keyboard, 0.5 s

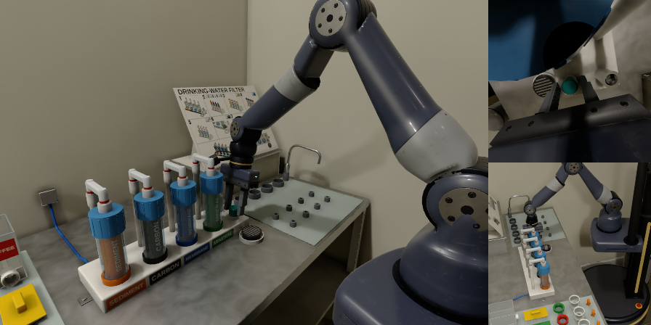R -25 356 679, -14 98 -15, -74 0 67, 40. Base. Camera 418, 0 31 95, 100 -1 0

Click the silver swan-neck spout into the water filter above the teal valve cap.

> d40 r56 w41 i1 e10 l1 x10
